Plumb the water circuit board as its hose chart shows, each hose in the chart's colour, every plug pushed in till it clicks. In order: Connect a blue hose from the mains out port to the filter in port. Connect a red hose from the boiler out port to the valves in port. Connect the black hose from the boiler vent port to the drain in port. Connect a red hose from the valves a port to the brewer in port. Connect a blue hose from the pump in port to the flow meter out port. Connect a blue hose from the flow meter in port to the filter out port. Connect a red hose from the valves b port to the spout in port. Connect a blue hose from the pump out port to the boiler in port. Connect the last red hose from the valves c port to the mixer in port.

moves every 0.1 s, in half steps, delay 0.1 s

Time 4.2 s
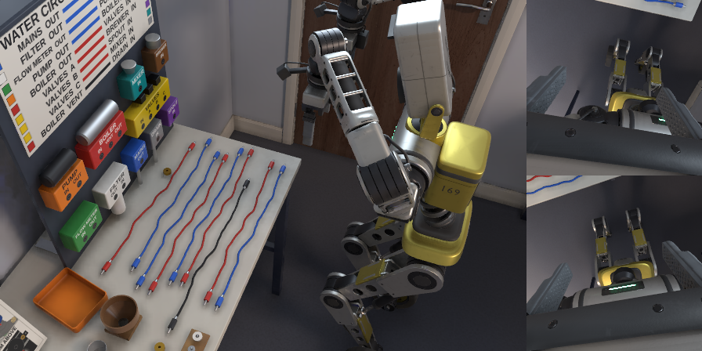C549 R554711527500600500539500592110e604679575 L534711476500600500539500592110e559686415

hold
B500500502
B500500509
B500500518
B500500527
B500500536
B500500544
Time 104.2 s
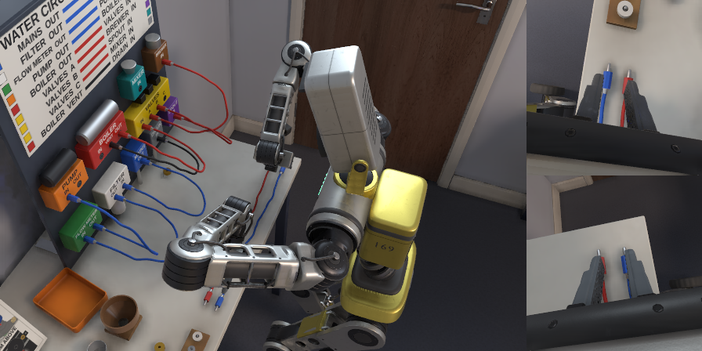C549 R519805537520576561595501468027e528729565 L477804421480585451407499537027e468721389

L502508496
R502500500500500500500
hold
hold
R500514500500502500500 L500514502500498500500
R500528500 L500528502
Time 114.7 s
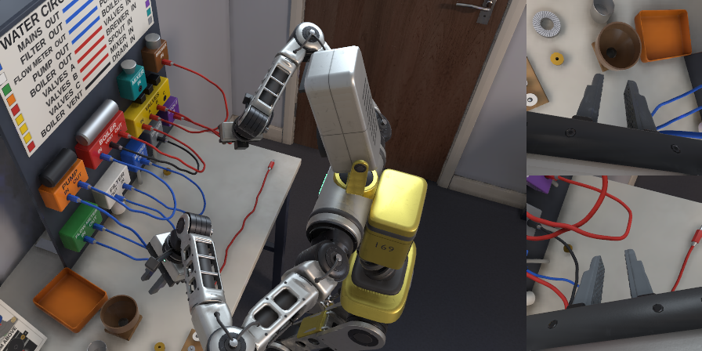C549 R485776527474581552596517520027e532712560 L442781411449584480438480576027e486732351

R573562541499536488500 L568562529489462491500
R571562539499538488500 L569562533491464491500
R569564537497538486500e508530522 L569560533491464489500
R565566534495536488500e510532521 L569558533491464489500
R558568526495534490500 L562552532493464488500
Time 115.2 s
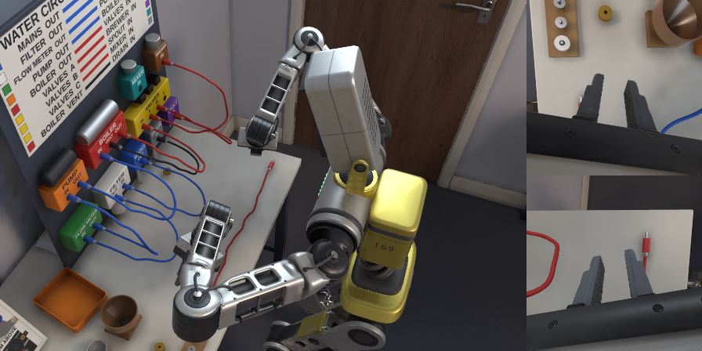C549 R503793538502584555599507486027e535720566 L460797419467584458415493553027e470731373

R549566519495532490500 L554546528495468490500
R535556510495526492500 L540536521497474492500e480508552
R520542505498518494500 L529526514500482494500e491488537
R510524501498510496500 L515512507500490496500
hold
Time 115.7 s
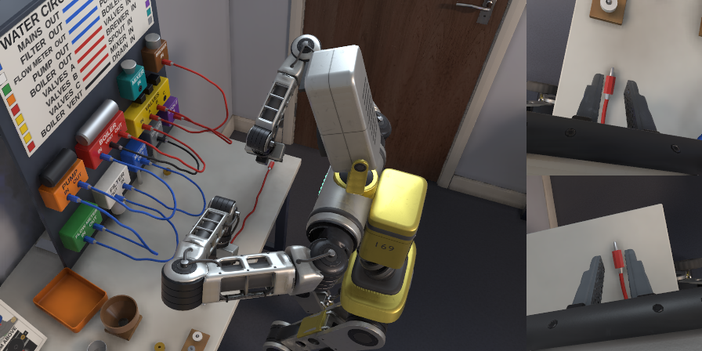C549 R511806540518585550594500466027e535728569 L470806424481585450406500534027e466733385

R500500498500500500500
hold
hold
R500514500 L500514500
R500528502 L500530500
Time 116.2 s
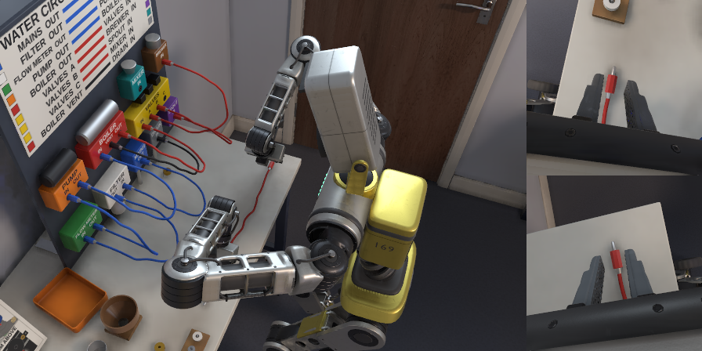C549 R512807540518585550594500466027e534729569 L470807424482585450406500534027e465733386

R500536502 L500538500
R500536500 L500536500
R500526500 L500528500
R500516500 L498516500
L500508500
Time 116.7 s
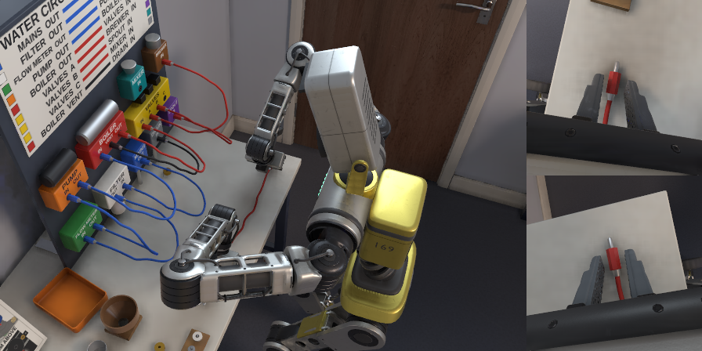C549 R512814540518585550594500466027e532733569 L470815424482585450406501534027e464738388

hold
R500500500
R500500500500500500494 L500498500500498500494
hold
hold
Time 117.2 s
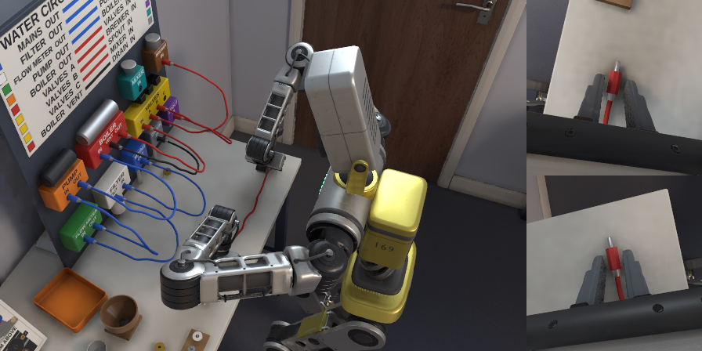C549 R512815540518585550594500466021e532734569 L470815424483585450406501533021e464738388

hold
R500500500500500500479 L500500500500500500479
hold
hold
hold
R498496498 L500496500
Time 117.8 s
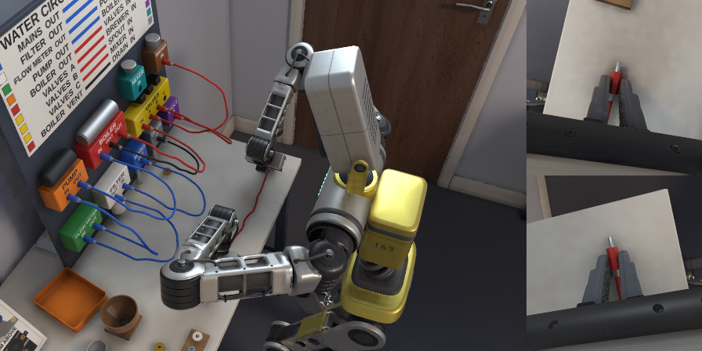C549 R512815540518585550594500466013e532734569 L470815424483585450406500533013e464738388

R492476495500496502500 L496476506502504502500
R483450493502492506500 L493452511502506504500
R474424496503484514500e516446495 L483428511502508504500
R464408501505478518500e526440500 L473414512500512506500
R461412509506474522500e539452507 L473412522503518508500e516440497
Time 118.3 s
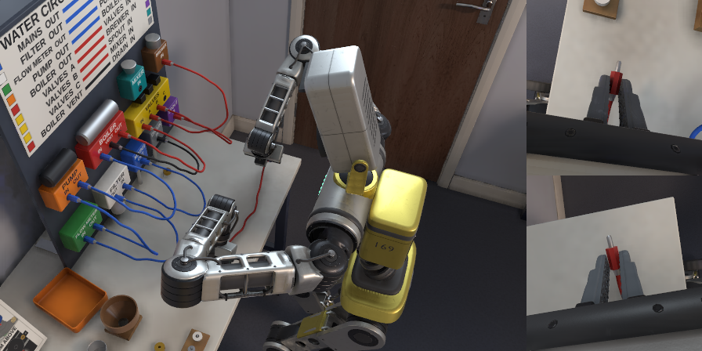C549 R507802539508585552596507474014e533727568 L467803426478585452407498538013e465733386

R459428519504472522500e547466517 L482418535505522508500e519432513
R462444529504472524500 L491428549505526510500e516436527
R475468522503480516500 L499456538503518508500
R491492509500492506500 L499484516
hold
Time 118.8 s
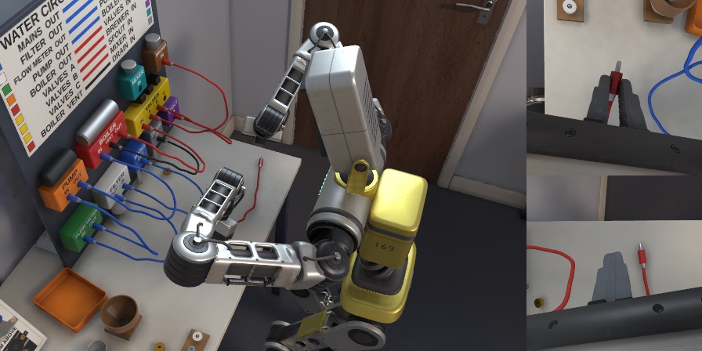C549 R499788544482582554597524495000e545719572 L464786435464584460416490553013e469718390

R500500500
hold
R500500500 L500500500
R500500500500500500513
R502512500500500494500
